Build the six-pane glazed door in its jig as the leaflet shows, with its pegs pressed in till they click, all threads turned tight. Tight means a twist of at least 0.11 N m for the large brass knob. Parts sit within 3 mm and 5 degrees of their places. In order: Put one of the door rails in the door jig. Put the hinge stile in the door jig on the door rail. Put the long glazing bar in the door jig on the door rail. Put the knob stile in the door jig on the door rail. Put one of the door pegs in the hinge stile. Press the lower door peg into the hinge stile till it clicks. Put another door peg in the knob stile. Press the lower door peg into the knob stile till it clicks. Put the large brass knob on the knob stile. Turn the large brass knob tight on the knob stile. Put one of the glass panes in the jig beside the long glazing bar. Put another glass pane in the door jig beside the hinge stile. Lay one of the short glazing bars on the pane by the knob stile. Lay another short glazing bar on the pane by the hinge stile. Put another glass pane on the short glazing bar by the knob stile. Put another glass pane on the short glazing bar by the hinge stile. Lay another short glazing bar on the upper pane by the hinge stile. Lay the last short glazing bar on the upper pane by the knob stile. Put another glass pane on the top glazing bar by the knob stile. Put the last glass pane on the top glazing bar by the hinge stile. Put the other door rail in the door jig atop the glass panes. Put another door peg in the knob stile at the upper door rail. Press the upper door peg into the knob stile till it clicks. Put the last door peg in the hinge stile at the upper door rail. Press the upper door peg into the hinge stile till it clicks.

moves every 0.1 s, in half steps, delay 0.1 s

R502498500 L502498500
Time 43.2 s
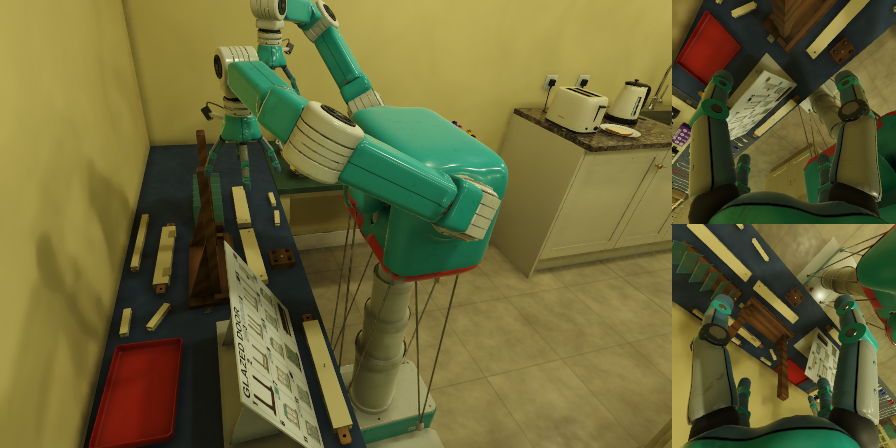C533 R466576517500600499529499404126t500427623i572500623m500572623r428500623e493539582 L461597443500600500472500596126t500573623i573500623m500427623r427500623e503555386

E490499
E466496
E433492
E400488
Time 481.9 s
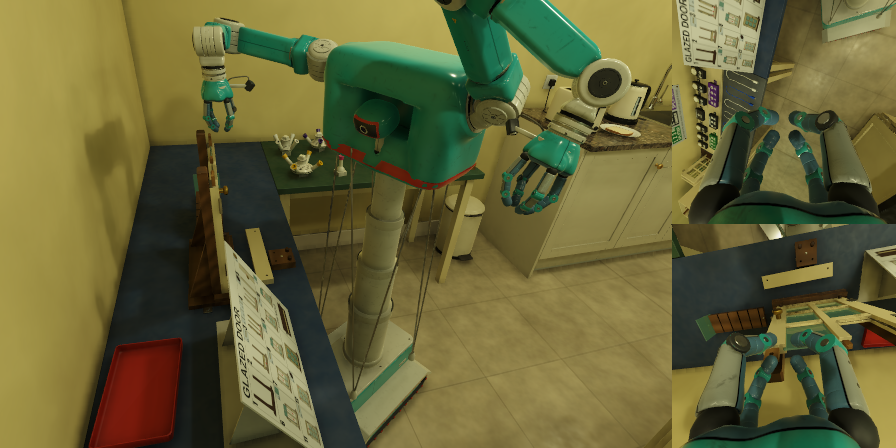C533 R431598518505600503438506422026t500480623i519500623m500520624r480500624e423553585 L588583398468594489515516597019t500516623i517500623m500484623r483500623e554499442

R470506605506532500500
R465518605506532500500
R461532601506532500500
R458542595504532502500
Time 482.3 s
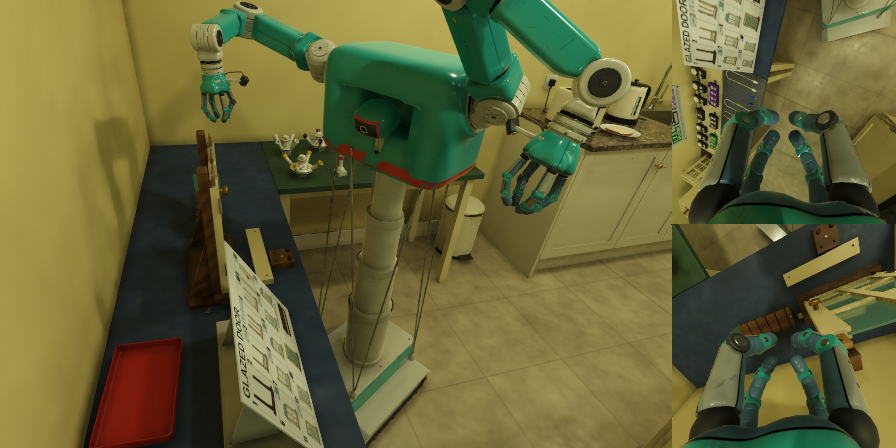C533 R423602543507600506419509442026t500480623i520500623m500520624r480500624e437542609 L588582398468594489515516597019t500516623i517500623m500484623r483500623e554499442

R458552589503530503500
R458558584503530503500
R457562580503530503500
R457566577501530504500
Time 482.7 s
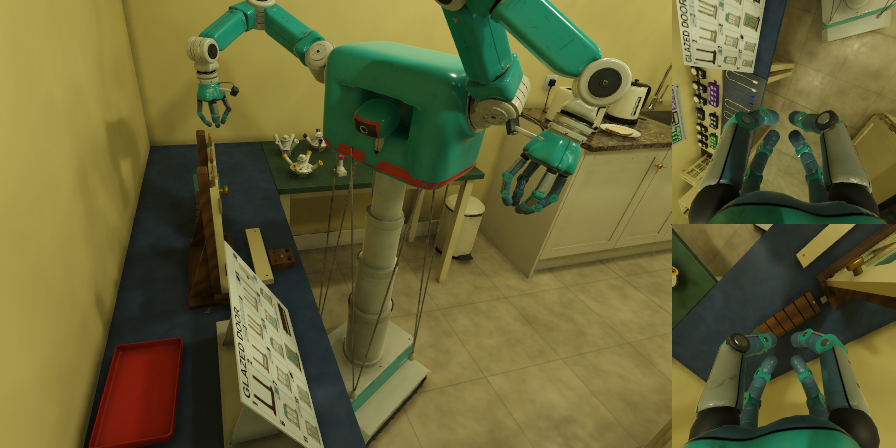C533 R414613559507600506409509460026t500480623i520500623m500520624r480500624e444537615 L588583398468594489515516597019t500516623i517500623m500484623r483500623e554499442

R458572575501530504500
R458574572501530504500
R459574570500530503500
R459578567500530503500
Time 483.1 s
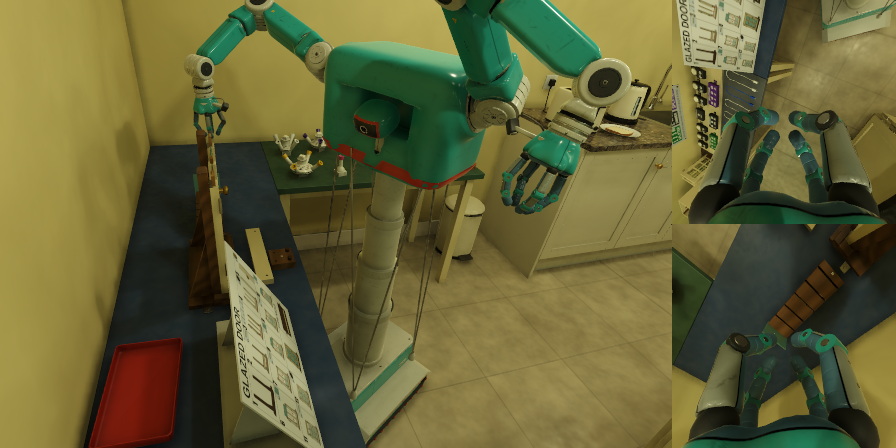C533 R403631577506600505401507484026t500480623i520500623m500520624r480500624e444539616 L588583398468594489515516597019t500516623i517500623m500484623r483500623e554499442

R462580564501532504500
R462582564501534504500
R463580563500534506500
R465580558498536507500
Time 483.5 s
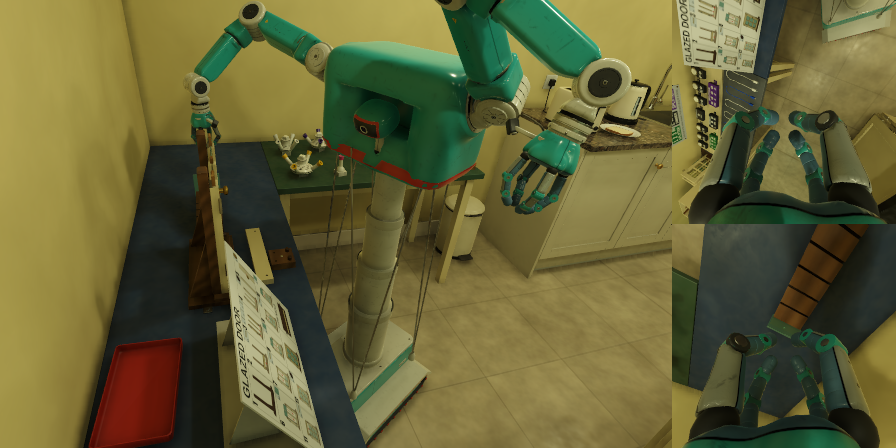C533 R395649590504600504400504509026t500480623i520500623m500520624r480500624e440548614 L588583398468594489515516597019t500516623i517500623m500484623r483500623e554499442

R470576550498538507500
R476568542500538506500e483550488
R482558533500536506500e488544490
R487544524498532507500e492532491
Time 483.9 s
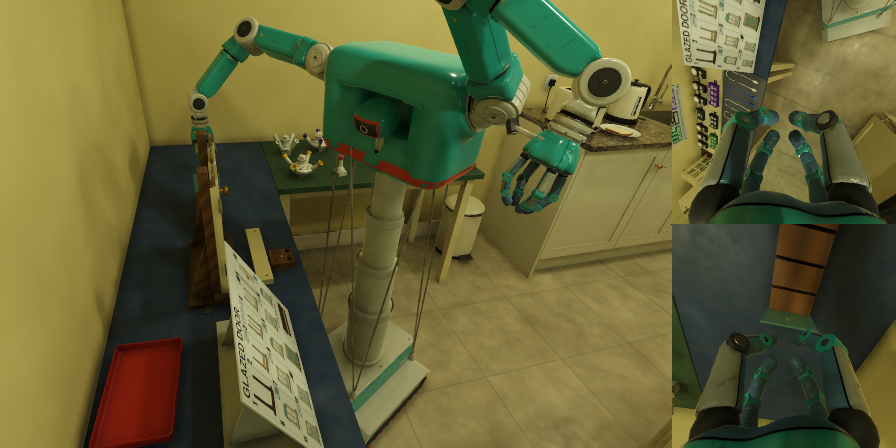C533 R388665599501600502407500537026t500480623i520500623m500520624r480500624e436559612 L588582398468594489515516597019t500516623i517500623m500484623r483500623e554498442

R495532515500522506500e493528496
R497520506500514503500e496520496
R500512503
hold
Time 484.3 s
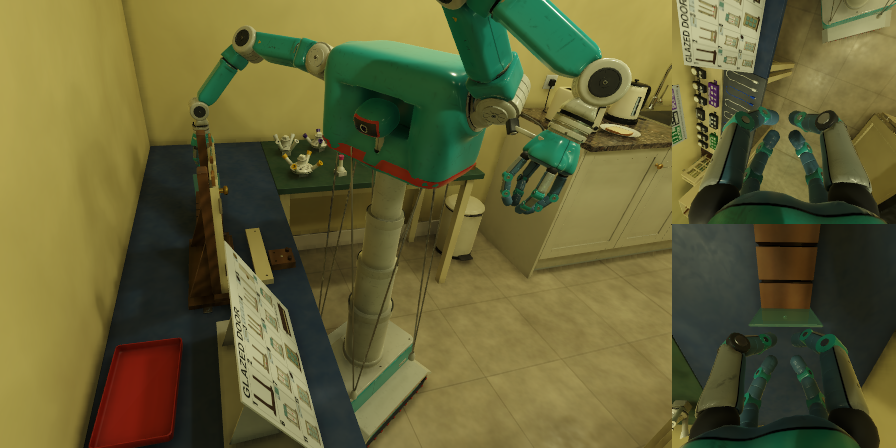C533 R387670601499600502412499548026t500480623i520500623m500520624r480500624e435564611 L588582398468594489515516597019t500516623i517500623m500484623r483500623e554498442

hold
hold
hold
R502508490
R503522483
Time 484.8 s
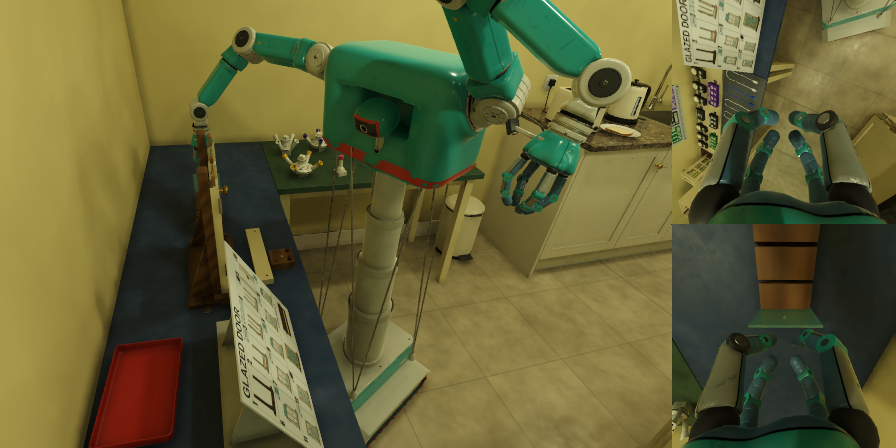C533 R387671601499600502412498547026t500480623i520500623m500520624r480500624e435564611 L588582398468594489515516597019t500516623i517500623m500484623r483500623e554498442

R503532483
R502536487
R502534493
R501528499
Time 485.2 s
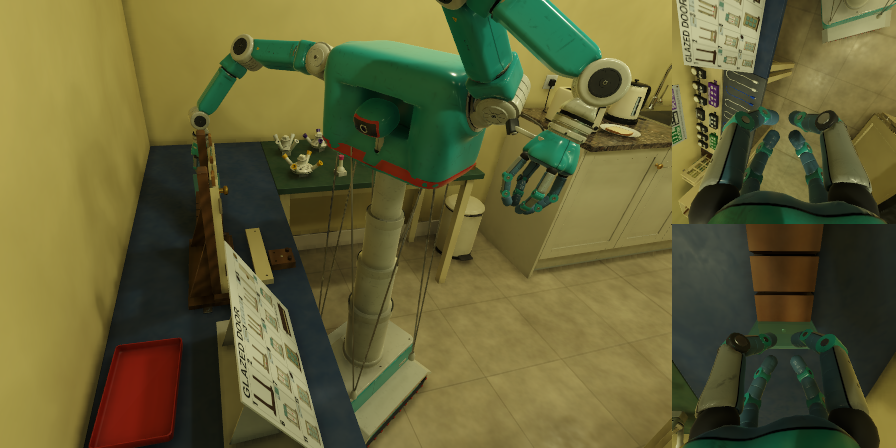C533 R388679598499600502412499547026t500480623i520500623m500520624r480500624e434571609 L588583398468594489515516597019t500516623i517500623m500484623r483500623e554498442

R501516501
hold
hold
Rt500505500i495500500m500494500r505500500
Ri494500500r506500500
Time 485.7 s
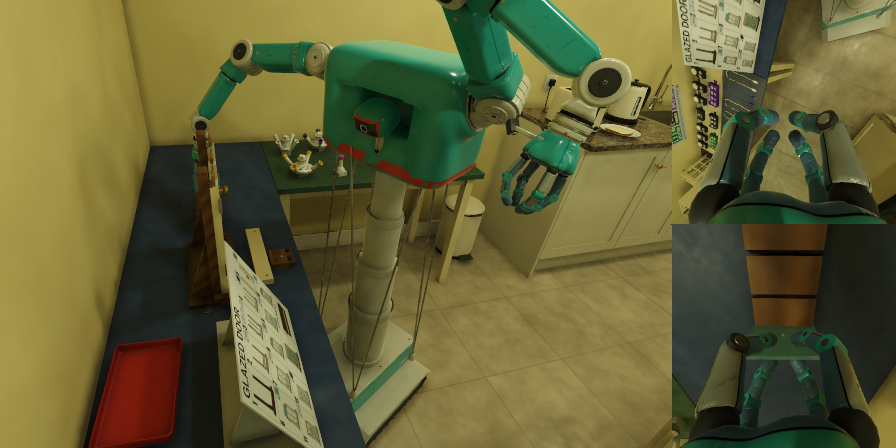C533 R388681598499600502412499547025t500481623i519500624m500519624r480500624e434573608 L588582398468594489515516597019t500516623i517500623m500484623r483500623e554498442

Rt500505500m500493500
Rt500505500i494500499m500493499r506500499
Rt500505500i494500499m500493499r506500499
Rt500505500i494500500m500493500r506500500
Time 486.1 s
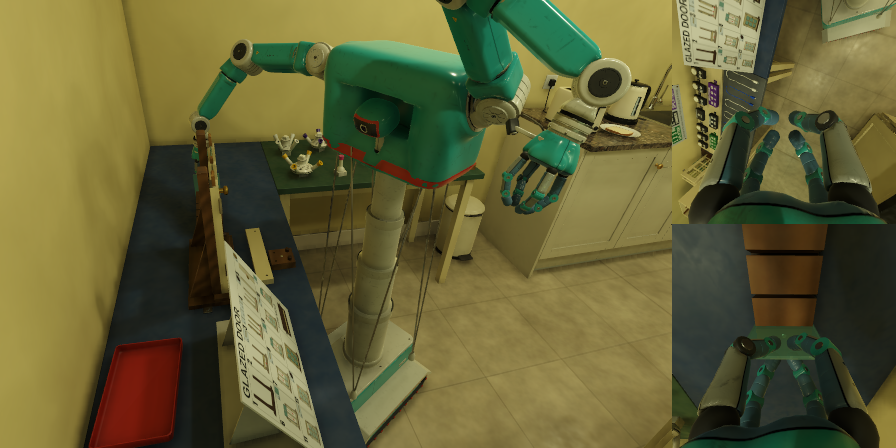C533 R388681598499600502412499547012t500487623i513500623m500512624r486500623e434573608 L588582398468594489515516597019t500516623i517500623m500484623r483500623e554498442

Rt500505500i495500500m500494500r505500500
Rt500501500i500500499m500499499r505500500
R501500499t500504498i495500497m500493496r505500497
Rt500507495i490500494m500489493r509500494
R500498500t500507496
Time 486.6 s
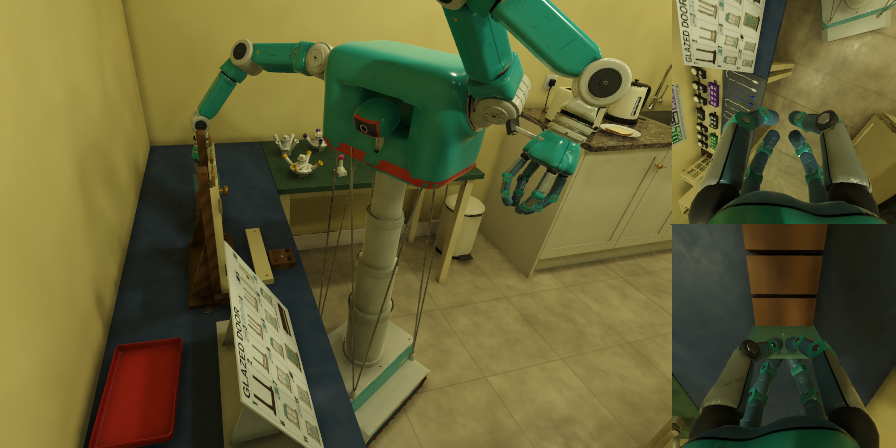C533 R388681598499600502412499547007t500489624i511500623m500510624r490500624e434573608 L588583398468594489515516597019t500516623i517500623m500484623r483500623e554498442

R500488500i491500496m500490495r507500496
R500474500
R500462500
R501456501
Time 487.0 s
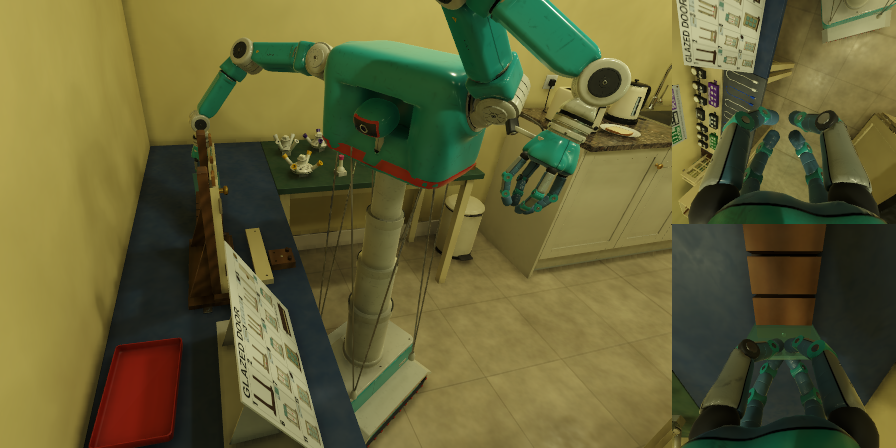C533 R388678597499600502412499547005t500490623i510500623m500509624r491500623e434569609 L588582398468594489515516597019t500516623i517500623m500484623r483500623e554498442

R501462501
R500472500
R500484500
R500492500
